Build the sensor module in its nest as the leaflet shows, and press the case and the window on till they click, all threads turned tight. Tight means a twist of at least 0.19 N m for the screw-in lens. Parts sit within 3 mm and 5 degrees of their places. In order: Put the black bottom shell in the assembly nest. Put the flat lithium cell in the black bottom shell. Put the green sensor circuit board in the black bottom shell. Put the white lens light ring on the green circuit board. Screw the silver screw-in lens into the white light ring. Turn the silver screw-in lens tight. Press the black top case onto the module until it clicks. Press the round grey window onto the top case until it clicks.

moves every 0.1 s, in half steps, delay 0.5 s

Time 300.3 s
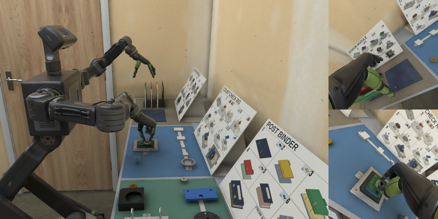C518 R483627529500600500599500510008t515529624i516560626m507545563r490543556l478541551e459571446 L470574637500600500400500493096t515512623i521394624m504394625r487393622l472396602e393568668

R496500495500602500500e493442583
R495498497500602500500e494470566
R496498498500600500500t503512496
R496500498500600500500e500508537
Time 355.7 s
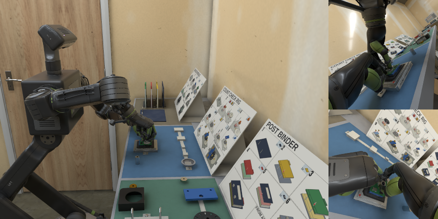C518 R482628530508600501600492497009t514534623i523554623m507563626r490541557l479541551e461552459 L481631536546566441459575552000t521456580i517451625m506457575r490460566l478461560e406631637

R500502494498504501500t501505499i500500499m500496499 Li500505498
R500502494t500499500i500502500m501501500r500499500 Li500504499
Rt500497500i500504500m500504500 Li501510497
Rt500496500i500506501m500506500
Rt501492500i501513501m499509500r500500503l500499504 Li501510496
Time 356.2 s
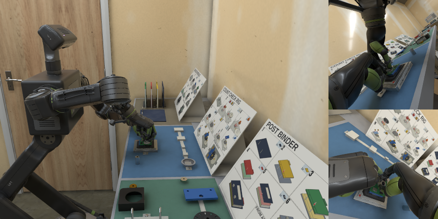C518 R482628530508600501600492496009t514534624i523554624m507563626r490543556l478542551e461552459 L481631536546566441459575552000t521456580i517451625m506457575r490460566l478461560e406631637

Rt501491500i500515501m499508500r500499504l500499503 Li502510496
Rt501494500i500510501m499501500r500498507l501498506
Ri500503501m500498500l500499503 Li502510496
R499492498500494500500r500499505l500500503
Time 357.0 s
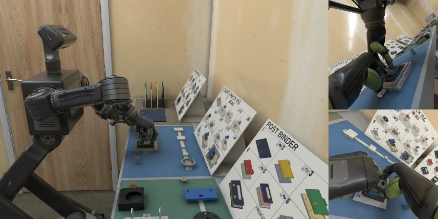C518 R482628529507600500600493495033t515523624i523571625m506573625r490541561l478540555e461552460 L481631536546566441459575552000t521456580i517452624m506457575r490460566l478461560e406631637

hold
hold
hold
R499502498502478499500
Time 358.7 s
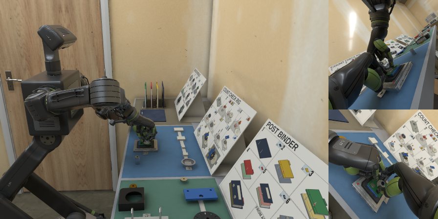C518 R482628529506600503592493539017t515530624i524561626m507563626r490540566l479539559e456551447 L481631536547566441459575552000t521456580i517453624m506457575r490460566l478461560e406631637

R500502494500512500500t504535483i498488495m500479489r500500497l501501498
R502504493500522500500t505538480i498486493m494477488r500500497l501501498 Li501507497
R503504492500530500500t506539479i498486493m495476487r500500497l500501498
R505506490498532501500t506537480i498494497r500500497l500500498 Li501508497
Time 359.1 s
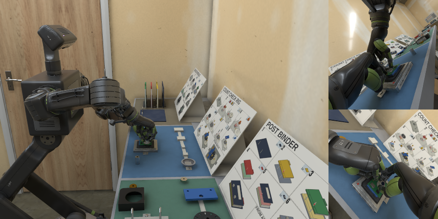C518 R482628529506600503592493540011t515532623i523555623m505563626r490540564l479540558e456551447 L481631536547566441459575552000t521456580i517453624m506457575r490460566l478461560e406631637

R506506489498530501500t506536480i499498499l500500498
R505506488498530501500t506535481m498476487r500501498l500501498
R505506488498532501500t506533483i499499500m498476488 Li501507497
R505506488498532501500
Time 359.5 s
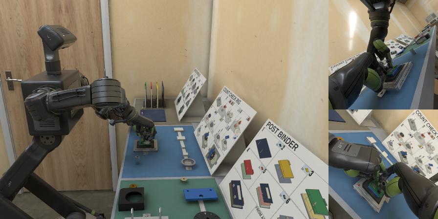C518 R481628530507600503594493532006t514535623i522546620m506564627r490540561l479540555e457552449 L480631536547566441459575552000t521456580i517453624m506457575r490460566l478461560e406631637

R504506486497532500500m506478489r499501499l500500499
R504506486497530500500i500498499 Li501508497
R503506485498520501500t505533482m507477488r499501499
Rr500502499 Li501507497
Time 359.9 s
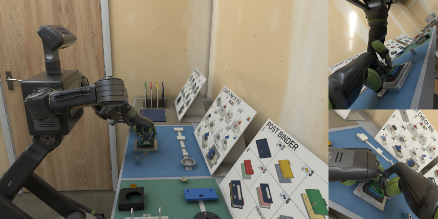C518 R481628530507600502599493512003t515536623i521543618m505565627r491540558l479541552e460552454 L480631536547566441459575552000t521456580i517452625m506457575r490460566l478461560e406631637

Li501506498
Rt505534482i499496499m507475488 Li500505498
R505506488m507474488
R503504492m506474487 Li501506497
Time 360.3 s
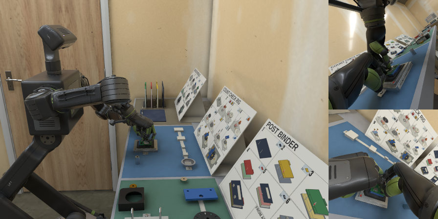C518 R482628530508600500599492492002t515536622i521543618m498564626r490541557l478542551e462553461 L481631536547566441459575551000t521456580i517452624m506457575r490460566l478461560e406631637

R505502496t504527488i499497499m504477490 Li501507497
R505502496t501510496i500499499m500492497
Rt500500499i500502500m497500500
Rt500498499i501504500m497503499
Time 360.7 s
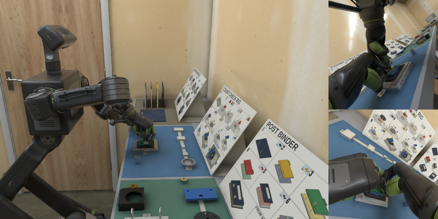C518 R481628530507600500599493489001t515537622i521543618m499564627r490543556l478541551e462553461 L480631536547566441459575552000t521456580i517452625m506457575r490460566l478461560e406631637

Rt500497499i501506501m496506499
Rt501491501i503521506m500511499r500498504l500499504 Li500505498
Ri504529508m503504499r500499504l500499503 Li500504498
Rt501493502i504534508m504499499r500498507l501498505 Li500504498
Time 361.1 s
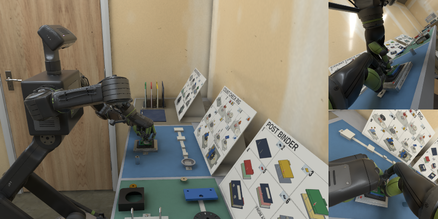C518 R482628530507600500599493489003t514536623i521542619m504565627r490543556l478541551e462553462 L481631536547566441459575552000t521456580i517453624m506457575r490460566l478461560e406631637

Rt500497501i501523503m504497499r500500504l500500503 Li500503498
Ri499502501m503498500r500500503l500500503 Li500503498
R499502498t499498501i499493500r500500502l500500502 Li500502499
R497496497500492500500r500500502
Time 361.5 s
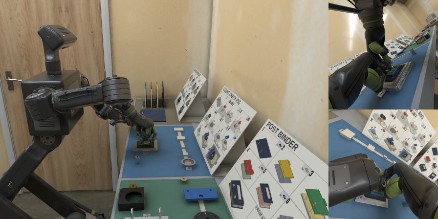C518 R482628530507600500599493489012t514531622i521545617m500571626r490542557l478541552e462553462 L481631536547566441459575552000t521456580i517453624m506457575r490460566l478461560e406631637

R498490494499482498500t499498501l501500501 Li499501499
R498488494499474498500r500499501l501500501 Li499500499
R496490495500472500500r500499501
R496494495500480500500t500501500l500499501 Li499499499
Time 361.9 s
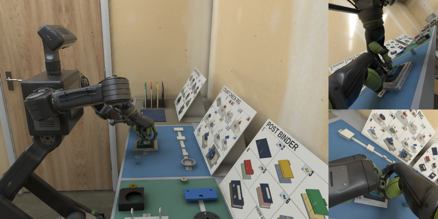C518 R482627530507600500599493488034t516525624i524578625m505571625r490541563l478540557e462553462 L481631536547566441459575552000t521456580i517453624m506457575r490460566l478461560e406631637

Rr500500501
R499498498 Li499499500
hold
Li499499500
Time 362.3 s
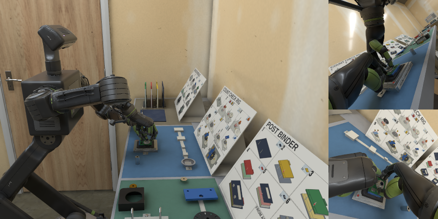C518 R482626529507600500600493500032t515523625i524570625m506570626r490541565l479540558e460552458 L481631536546566441459575552000t521456580i517452624m506457575r490460566l478461560e406631637

Li499499500
Li499498500
R502498499
hold
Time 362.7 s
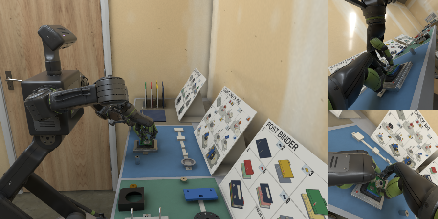C518 R482626529507600500599493509032t515524625i524570625m506570626r490540566l479539559e459551454 L480631536546566441459575552000t521456580i517451625m506457575r490460566l478461560e406631637

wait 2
R500502497501480502500 Li499498500
R500506497501460502500
R500510494502456499500e482502458
R500514494502464499500e485502468
R500508497500480500500e493506482
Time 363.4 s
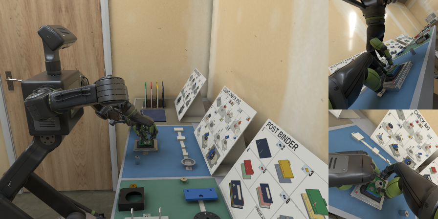C518 R482625529507600500599493509032t515524625i524570625m506570626r490540566l479539559e459551454 L480632536546566441459575552000t521456580i517450625m506457575r490460566l478461560e406631637

Rt500507500i500494500m500493500e499506493
Rt499512500i500488500m500488500 Li498498500
R502504499t500505499i500495500m500497499
Rt501516495i499493498m500493497r500500499l500501499
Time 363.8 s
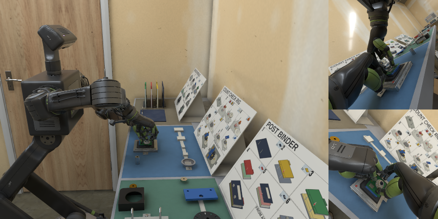C518 R482627528507600502594493534032t515524625i524570625m506570626r490540566l479539559e457552448 L480632536546566441459575552000t521456580i517450625m506457575r490460566l478461560e406631637

Rt503531487i498488495m499487494r500500497l501501498
Rt506544476i497480491m499479490l501500497
Rt507545474i496479490m499479489r500500497l501500497
Rr500500497
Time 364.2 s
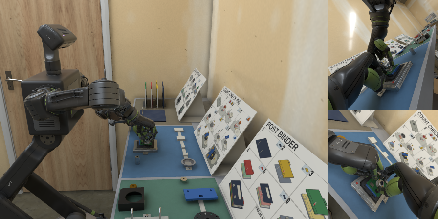C518 R482628528506600503592493539017t515530625i524562626m506562626r490540566l479539559e456552445 L480632536546566441459575552000t521456580i517450625m506457575r490460566l478461560e406631637

R503500500502504499500t507543475i496478490r500500497l500500498
R503502497502514499500t507541477m501480490r500500497l500500498 Li499498500
R502502496500524500500t506539479i496480491m501482491r500500497l500501498
R503502500500528500500t504535482i490487494m501486493l500501498
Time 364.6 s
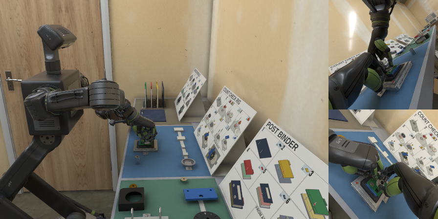C518 R482628528506600502592493539011t515534623i525560625m506560624r490540563l479539557e456552445 L480632536546566441459575552000t521456580i517449625m506457575r490460566l478461560e406631637

R504502499500530500500t504529486i491490496m503490495r500501498l500501498 L502508496501500502500
R508502493498532501500t505526488i494489496m505491495
R505502493498532501500t504524489i495487495m503491495r500501498l500501499
R505502496499532498500t503523490i495487495r499501499l500501499
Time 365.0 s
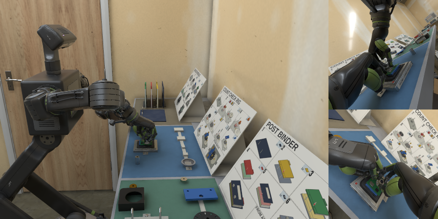C518 R482628527507600503594493533006t516536623i531557624m503557623r490540560l479540554e456553446 L480631536546566441459575552000t521456580i517451625m506457575r490460566l478461560e406631637

R503502497499530498500t503522491m500491496r499501499 Li499499500
R502502496497520500500t504524490i496486495m500490496r499501499
Rt506528488i497484494m500488495r500502499
Rt507530487i497483494m500487494
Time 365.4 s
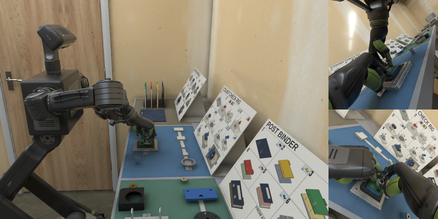C518 R482628527507600502599493513010t514536623i526563626m505559624r490541558l479541552e458554451 L480632536547566441459575552000t521456580i517449625m506457575r490460566l478461560e406631637

R502502496500502500500t507531485
Rt507535481i495481492m500486492
R503502497500506500500t508540476i495477490m501484491 L502510499i499500499
R503502500500510500500t509541475i495476489 L502512499
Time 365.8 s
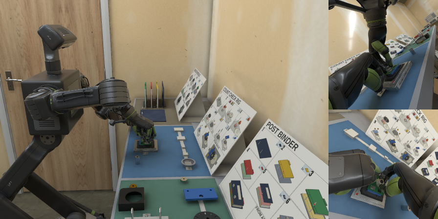C518 R482628528507600500600493497010t513536623i524563625m505559624r490542556l478542551e461554456 L480632536546566441459575552000t521456580i517449625m506457575r490460566l478461560e406631637

R503502503500518500500t509542475i494475490m500481490
R501500507502526499500t512540476i490479491m496479488e509498535
R499500508500532500500t516540476i488480492m497478488 L500512497
R501500507500532500500t514538476i488479491m499484491
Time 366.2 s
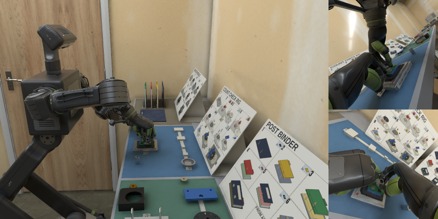C518 R482628528507600500600493497009t513537623i525563625m504557623r490543556l478542551e461554457 L480632536546566441459575552000t521456580i517449625m506457575r490460566l478461560e406631637

R502500506500522500500
hold
hold
Rt515536479
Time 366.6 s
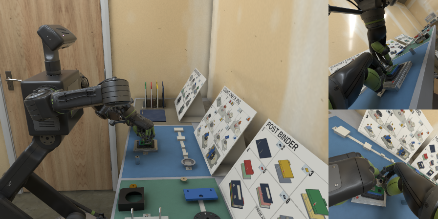C518 R482628527507600499598493481000t506543621i531559625m505552622r490543556l478542551e462554461 L480632536547566441459575552000t521456580i517449625m506457575r490460566l478461560e406631637

Rt513525487i489485493m499491494r500499502l500499501
Rt510501500i492499498m500505500r500499504l500499503
R501500504t509482504i495508500m501515502r500496507l501497506
Rt509479504i496509500m501517503r500498507l501498507
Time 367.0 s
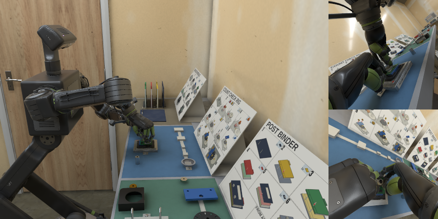C518 R482628527507600498595493469000t505544620i532558625m506553622r490543556l478542551e463554465 L480632536547566441459575552000t521456580i517449625m506457575r490460566l478461560e406631637

Rt512480503i497509501m501514503r500499505
Rt508487501i498505501r500501503
Ri500501500m500501500r500500502
R497500500500498500500m500498500
R498496501500490500500t504493501
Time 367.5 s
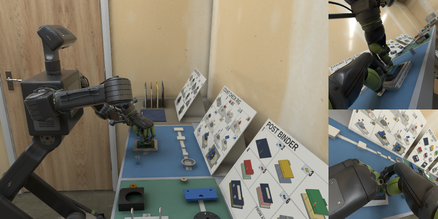C518 R482628528507600498595493469007t506539622i526563625m506559623r490541560l478540554e463554466 L480632536547566441459575552000t521456580i517449625m506457575r490460566l478461560e406631637

R498490501500478500500
R497488500503466500500
R497488500503460500500t503497500
R499492498500460500500t499503500
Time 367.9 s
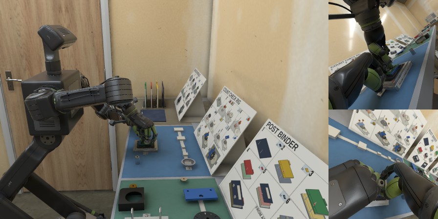C518 R483628528507600498595493469033t515524624i523571626m506572626r490540566l479539559e463554466 L480632536547566441459575552000t521456580i517449625m506457575r490460566l478461560e406631637

R499494498500466500500t497506500
R499496498500480500500t497506500
Li500501499
hold
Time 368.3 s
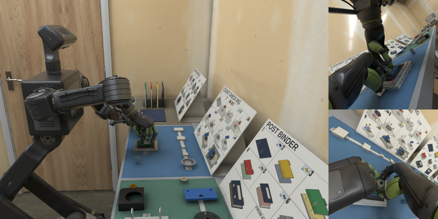C518 R482627528507600499599493485037t518518625i524570625m506570626r490540566l479539559e462553461 L480632536547566441459575552000t521456580i517449625m506457575r490460566l478461560e406631637

hold
R502502499502478499500
R502506499500456500500
R502510496501452502500
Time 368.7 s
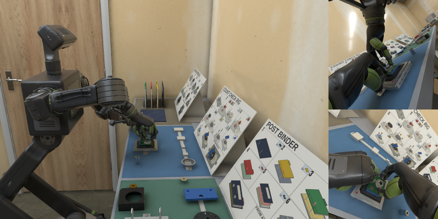C518 R482626529507600500599493508033t516523625i524570625m506570626r490540566l479539559e459552454 L480632536547566441459575552000t521456580i517449625m506457575r490460566l478461560e406631637

R502512496503460500500
R502508499502478499500
Rt499506500i500494500m500493500
Rt499504499i500497500m500497499
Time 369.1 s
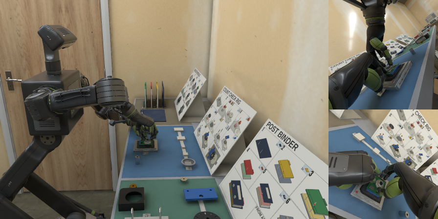C518 R482626529507600501599493515031t516524625i524570625m506570626r490540566l479539559e459552452 L480632536547566441459575552000t521456580i517449625m506457575r490460566l478461560e406631637

Rt501521494i499491498m500490496r500500498l500500499 Li500501499
R500504497500500500500t504537485i498483494m499483492r500500497l501500497
Rt506543477i497478491m499479490r500500497
Rr500500497l501501497
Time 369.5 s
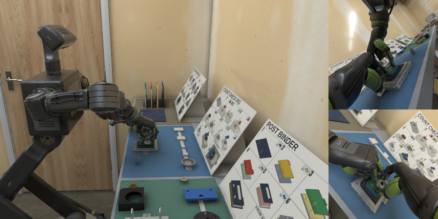C518 R483627529507600503590493542031t516524625i524570625m506570626r490540566l479539559e456554444 L480632536547566441459575552000t521456580i517449625m506457575r490460566l478461560e406631637

Rt505541477i497480492m498479490r500500497
R503500500i497483493r500500497l500500498
R503500500500502500500r500500497l500500498
R501502502500510500500t503539478i496485494m494479490l500500498 Li500502499
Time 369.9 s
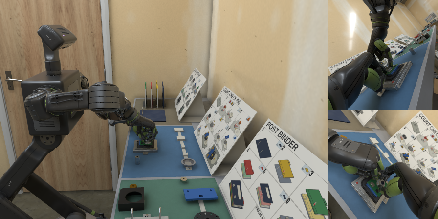C518 R482628529506600503590493543014t516533623i523561624m506562623r490540565l479539558e455554444 L480632536547566441459575552000t521456580i517449625m506457575r490460566l478461560e406631637

R501502502500520500500t503537481i497487495m494481491r500501497l500501498
R502502499500526500500t504535482i498488495m496482491l500501498
R505500496500526500500t505533483
R505500496500526500500t506532484m501482492r499501499l500501499e511496525
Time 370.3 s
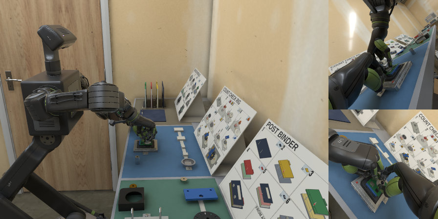C518 R483628528507600503590493542012t517534623i524559623m511562624r490540561l479540555e455554444 L480632536547566441459575552000t521456580i517449625m506457575r490460566l478461560e406631637

R505500496500526500500i498489496m501483492
R503500497499526498500r500501499
R503502497499526498500t507532485i498490496r500502499
R503502497500526500500
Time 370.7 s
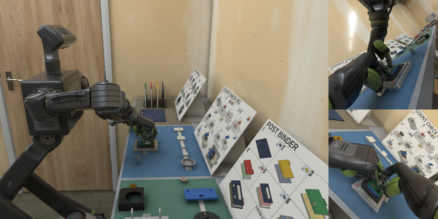C518 R482628529507600502594493532011t514535623i523559624m505562624r490541558l479540552e457554447 L480632536547566441459575552000t521456580i517449625m506457575r490460566l478461560e406631637

R505500496500528500500t509531486
R503500495500528500500
R503500495500528500500t511531486i498492497 Li500502499
R503500495500526500500 Li500502499
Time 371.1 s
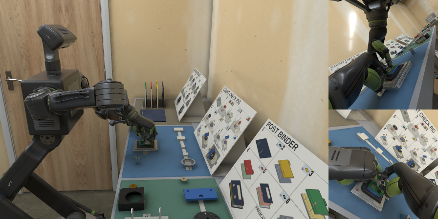C518 R482628529507600501599493515012t513534623i523559624m507563624r490541557l478541551e459554452 L480632536547566441459575552000t521456580i517449625m506457575r490460566l478461560e406631637

R502500493500526500500t511530486 Li500502499
R502500493500528500500i499494498 Li500502499
R502500493500528500500 Li500502499
R501502492499528498500 Li500502499
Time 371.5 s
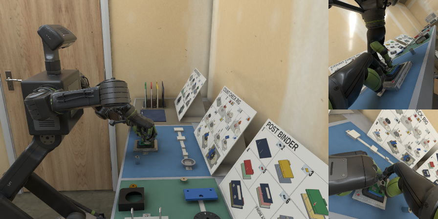C518 R482628529507600500600493498011t512534623i523557623m507563624r490543556l478541551e461555458 L480632536547566441459575552000t521456580i517449625m506457575r490460566l478461560e406631637

R501502492499526498500t504523490i499494498m498483493 Li500502499
Rt501508497i499499499m499494498 Li500502499
R499500490500508500500t499499500i500502500m500501500
Rt499497500i500505501m500503500
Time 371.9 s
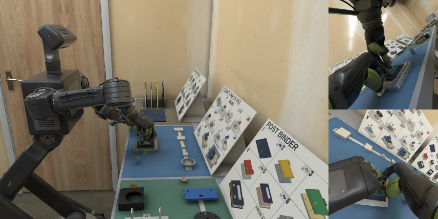C518 R483628529507600499598493480011t514534623i523557623m508563624r490543556l478541551e463555463 L480632536547566441459575552000t521456580i517449625m506457575r490460566l478461560e406631637

Rt499495500i500506501m500505500
Rt497491500i500511501m499508500r500498503l500500503 Li500502499
Rt496490501i500512501m499505501r500497504l500499503 Li500502499
Rt496491501i500507501m499501500r500500505l501498506 Li500502499
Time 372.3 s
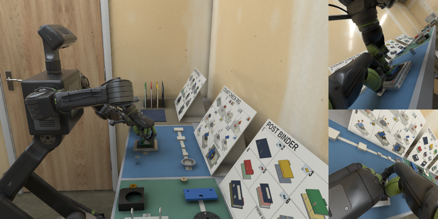C518 R483628530507600498594493466009t518535623i523555623m508563624r490543556l478541551e464556467 L480632536547566441459575552000t521456580i517449625m506457575r490460566l478461560e406631637

R499498498500498500500t497494501m500499500r500499503 Li500502499
R496494498500488500500t497494501m500499500r500500502l500500503 Li500502499
R496490498500474500500r500500502l500500502 Li500502499
R496490498500462500500t498494501r500500503l500500502 Li500502499
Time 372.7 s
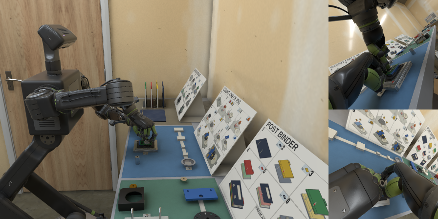C518 R483628528507600498593493465022t518529623i523563624m507569625r490542557l478541552e464556467 L480632536547566441459575552000t521456580i517449625m506457575r490460566l478461560e406631637

R499490498500454500500t500499501r500500502 Li500502499
R499492498500454500500t501503500r500500502 Li500502499
R499494498500462500500r500500502 Li500502499
R499496498500478500500 Li500502499
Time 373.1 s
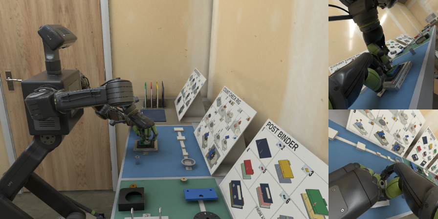C518 R483628529507600498594493468030t515525623i523570625m507570625r490541562l479539557e464556466 L480632536547566441459575552000t521456580i517449625m506457575r490460566l478461560e406631637

Li500502499
Li500502499
Li500502499
R500498497501498502500 Li500502499
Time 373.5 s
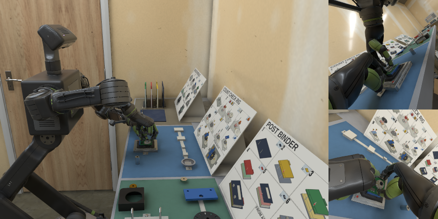C518 R483626529507600500600493499034t514521625i523570625m507570625r490541565l478539559e461554457 L480632536547566441459575552000t521456580i517449625m506457575r490460566l478461560e406631637

R500500497501486502500 Li500502499
R500502497502472499500 Li500502499
R500504497502464499500 Li500502499
R500506497500462500500e483498465 Li500502499
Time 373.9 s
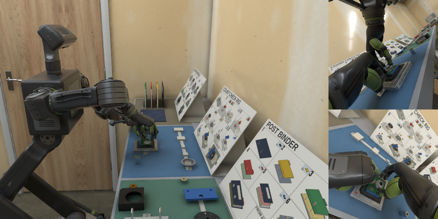C518 R483626529507600500599493509032t514523624i523570625m507570625r490541566l478539559e460553454 L480632536547566441459575552000t521456580i517449625m506457575r490460566l478461560e406631637

R500508497500468500500 Li500502499
R502508499500478500500 Li500502499
R502506499
R500504497t500506500i500496500m500495500
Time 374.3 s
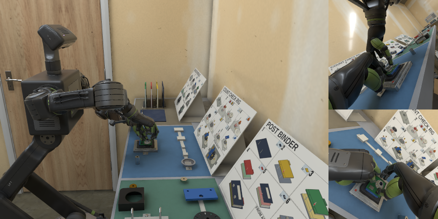C518 R483626529507600502597493522032t514523624i523570625m507570625r490541566l478539559e458554450 L480632536547566441459575552000t521456580i517449625m506457575r490460566l478461560e406631637

Rt500512500i500490500m500488500
Ri500489500
Rt501506499i500498500m499498499r500500499
Rt502521492i499493497m499493496r500500498l501500498
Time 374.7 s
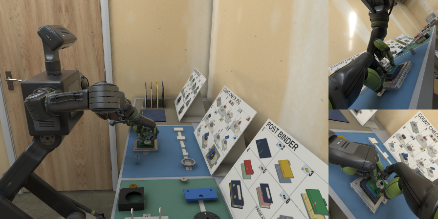C518 R483627528507600503590493542032t515523624i523570625m507570625r490541566l478539559e456554444 L480632536547566441459575552000t521456580i517449625m506457575r490460566l478461560e406631637

Rt505537482i498486493m499485492r500500497 Li500502499
Rt506543476i497481491m499481490r500500497l501500497 Li500502499
Ri497480491m499481490r500500497
Rt506542476i496478491m498479489r500500497l500500498
